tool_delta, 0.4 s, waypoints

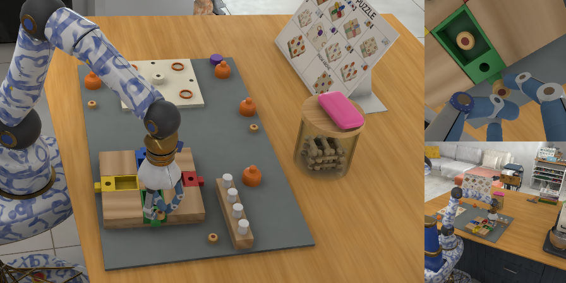R -26 1077 1045, 0 100 0, 61 0 -80, 23, tips 0 19 122, 18 10 148, -17 9 148. Base. Camera 1152, 6 64 77, 100 -9 0

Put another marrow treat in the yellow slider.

R505436482501499562497t500501500i498499499m503500499 B500500500
